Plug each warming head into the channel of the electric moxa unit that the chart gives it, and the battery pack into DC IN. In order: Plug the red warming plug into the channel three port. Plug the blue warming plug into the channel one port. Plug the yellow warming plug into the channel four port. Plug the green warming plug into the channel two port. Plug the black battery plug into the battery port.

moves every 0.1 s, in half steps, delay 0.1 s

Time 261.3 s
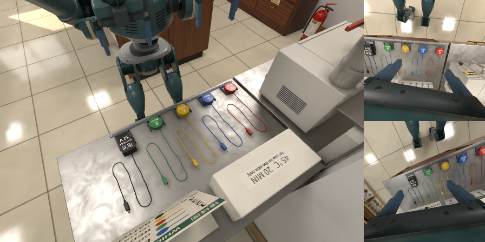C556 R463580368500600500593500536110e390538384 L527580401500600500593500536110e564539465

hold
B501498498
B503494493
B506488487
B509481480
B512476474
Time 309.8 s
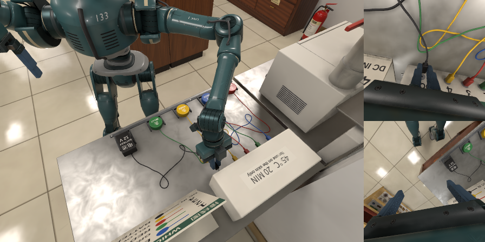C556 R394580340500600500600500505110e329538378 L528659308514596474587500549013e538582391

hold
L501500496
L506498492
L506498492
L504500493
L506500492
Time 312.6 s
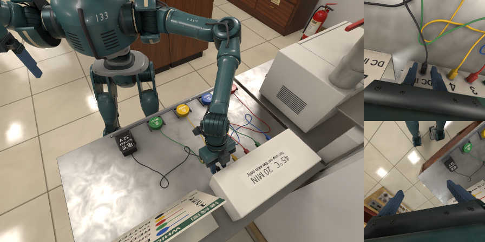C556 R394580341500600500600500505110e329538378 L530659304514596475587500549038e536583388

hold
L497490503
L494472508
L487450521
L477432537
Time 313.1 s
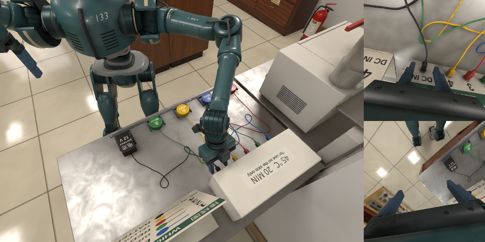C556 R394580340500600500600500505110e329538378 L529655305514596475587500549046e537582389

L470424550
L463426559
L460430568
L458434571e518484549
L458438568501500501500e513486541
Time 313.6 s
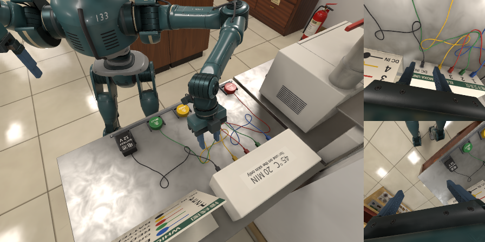C556 R393580340500600500600500505110e329538378 L521637319515595474587500549046e543577402

L459442567e511494537
L468450555e509498528
L477466540e504496518
L486482523
L494494508
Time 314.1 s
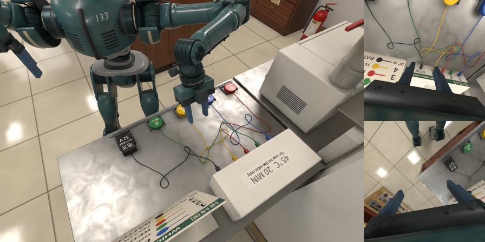C556 R393580341500600500600500505110e329538378 L511622336515595474587500549046e546575412

hold
hold
L500500500
hold
hold
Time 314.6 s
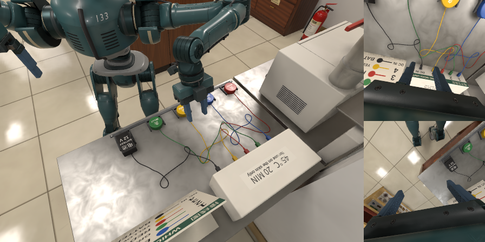C556 R393580340500600500600500505110e329538378 L511622336514596475587500549046e546575412

hold
hold
hold
hold
hold
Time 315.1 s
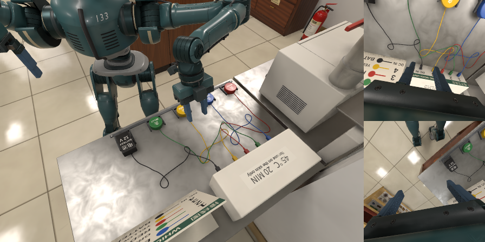C556 R394580340500600500600500505110e329538378 L511622336514596475587500549046e546575412

done
